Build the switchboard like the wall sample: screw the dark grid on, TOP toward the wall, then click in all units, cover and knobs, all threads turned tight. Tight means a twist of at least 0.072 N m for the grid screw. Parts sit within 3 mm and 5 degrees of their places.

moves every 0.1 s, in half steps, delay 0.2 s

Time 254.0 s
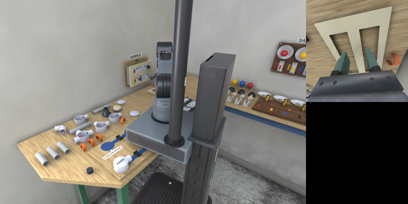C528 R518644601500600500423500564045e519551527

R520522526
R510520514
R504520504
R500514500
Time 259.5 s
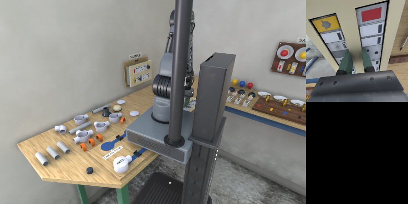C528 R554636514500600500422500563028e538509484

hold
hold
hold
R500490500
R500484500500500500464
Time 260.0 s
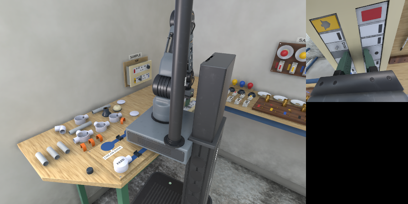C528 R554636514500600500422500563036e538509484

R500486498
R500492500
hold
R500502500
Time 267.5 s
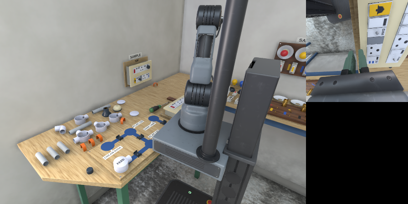C528 R571627502501600500415501553017e561505459

R374500494502464502500
R376500482502462502500
R380500468500460502500
R382500456498460502500
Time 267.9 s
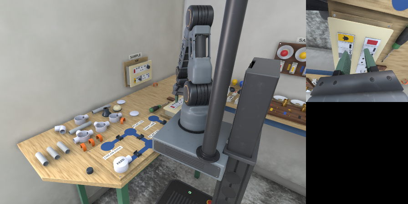C528 R543627502501600500404501529038e552505459

R388500444498460502500
R394500434500458502500
R400500424500456502500
R408500416500456502500
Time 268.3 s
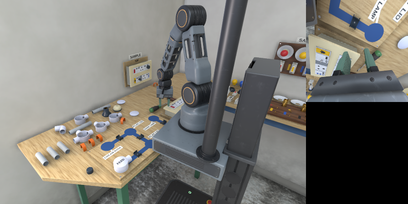C528 R515627490501600500400501494038e541505455

R416500406498456502500
R424498400498456502500
R426498398498458502500
R428500398498458502500
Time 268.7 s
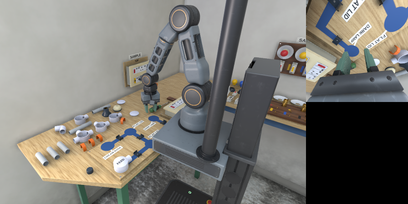C528 R498627473501600501406501465038e536505450

R428502398498458500500
R428500396498456500500
R428500396498458502500
R428500398498460502500
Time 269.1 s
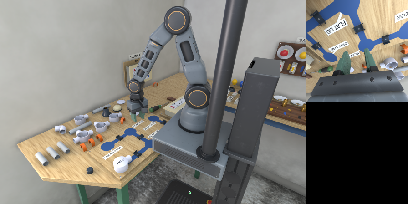C528 R482627451501600501422501437038e528506442

R428500398498460500500
R428500398498460500500
R428498398498462500500
R428498398498464500500
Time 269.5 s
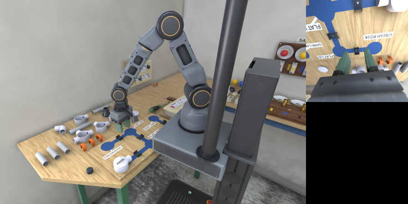C528 R466627429500600501445501416038e519509434

R426500398498466502500
R426502398500468502500
R430514400500470500500
R436530408498474500500
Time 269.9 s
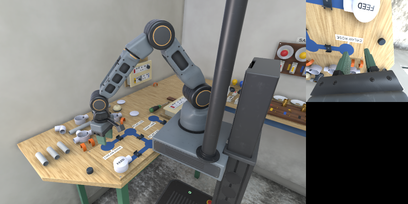C528 R448627404500600501472501404038e507519421

R454550436498484500500
R474564466
R488558488
R496542496
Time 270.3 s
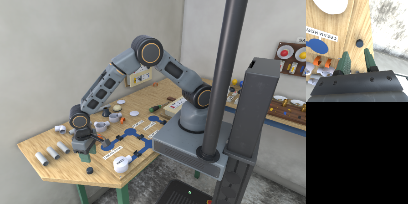C528 R438637389501600501484501401038e497531412

R500520500
R500506502
hold
hold
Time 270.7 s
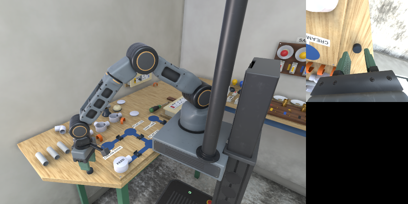C528 R438643389500600500484500401038e495535411

R502504498
R502510498
R502520498
R500528500
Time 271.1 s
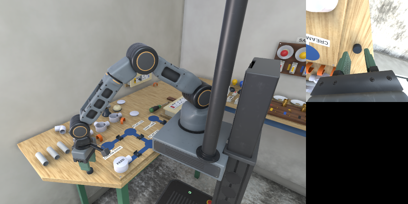C528 R438644389500600500484500401038e495535411

R500528500
R500522500
R500516500
R500510500
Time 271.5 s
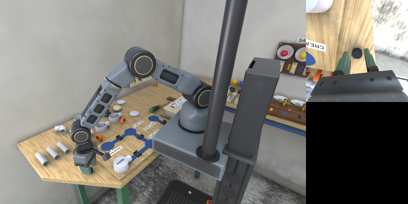C528 R438649388501600500484500401038e493538411

hold
R500502500
R500500500500498502477
R500500500
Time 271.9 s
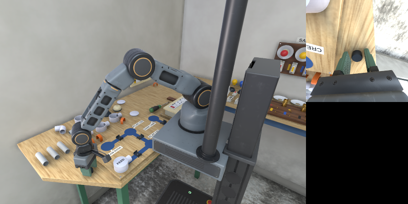C528 R438651388500600500484500401038e492540410

R500500500500500500500
hold
hold
hold
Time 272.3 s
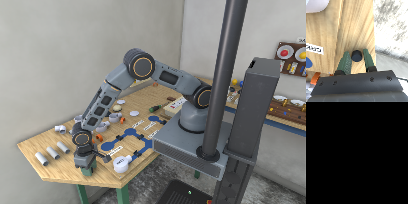C528 R438651388500600500485500401029e492540410

hold
hold
R500482500
R502460502
R504436506
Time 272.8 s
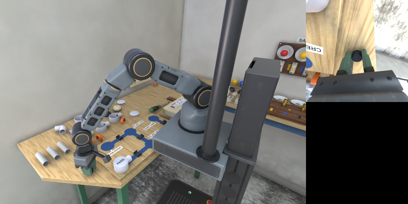C528 R438651388500600500485500401026e492540410

R510422514
R526420540500504500500
R544430568500510498500
R558454590500520498500
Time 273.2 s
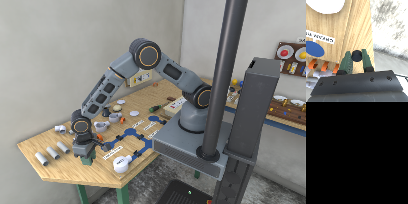C528 R440636391499600500484500401026e497531413

R566478600500530500500
R568494604500536500500
R568500606502538498500
R568502606502540498500
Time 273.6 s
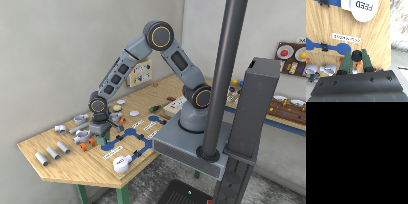C528 R455627413499600499464499407026e511515426

R568500604500542500500
R568500606500544500500
R568502606502544500500
R568502606502546498500
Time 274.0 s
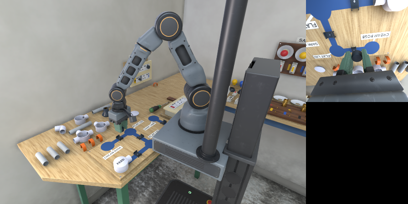C528 R468627433499600499440499420026e518510434

R568502606502546498500
R568502606502546500500
R568500606502548500500
R568500606500550498500
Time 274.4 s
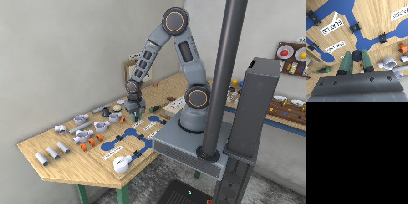C528 R485628459500600500414499449026e529506445

R570502606500548498500
R576502602502548498500
R582500596502548500500
R588500592502546500500
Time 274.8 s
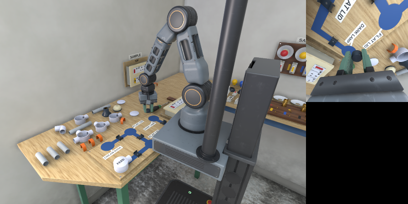C528 R501628482500600499401500484026e535505453

R592500588502546498500
R592500586502546498500
R594500586502544498500
R594502588500542498500
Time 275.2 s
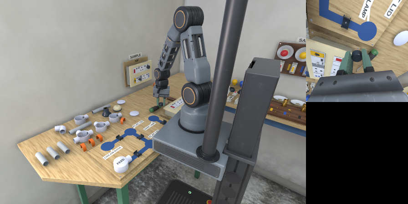C528 R518627498499600499401499514026e541506458

R594502586500540498500
R594500586502538498500
R592500584502536498500
R582502574500530498500
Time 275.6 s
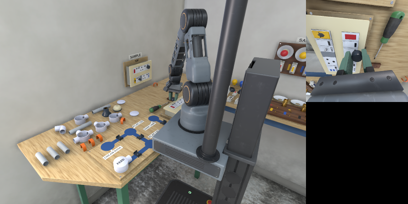C528 R539627516499600499410500544026e548508467

R566504560500522498500
R546508544502514498500
R530510528502508500500
R514508514
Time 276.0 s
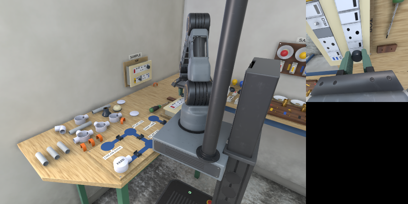C528 R555628531500600500421500561026e554512476

hold
hold
hold
R502510500
R502518500
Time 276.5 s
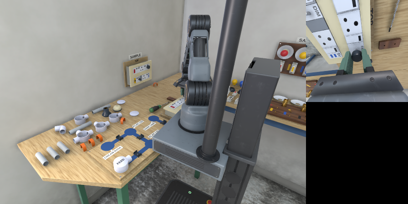C528 R558629533500600500422500563026e556514479

R502518500
R500516500
hold
R500502500
